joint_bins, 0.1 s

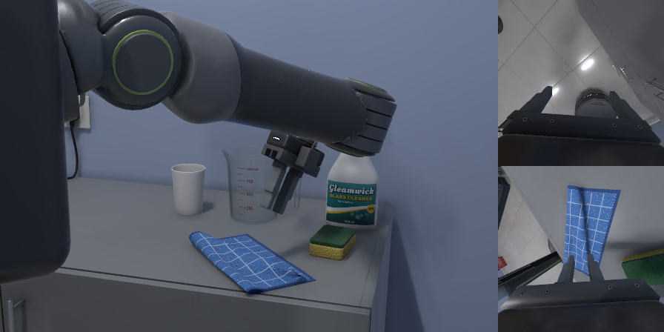R joints 6 73 66 96 -101 -32, 378 -602 105, -5 45 -89, 21 -87 -45, 24. L joints 46 10 65 12 -110 7, 641 234 54, 0 0 -100, 0 -100 0, 110. Torso joints 754. Camera -566 -14 461, 84 -48 -25, -49 -87 1

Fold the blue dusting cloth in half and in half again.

145 117 126 107 120 131 56 128 128 128 128 128 128 255 128
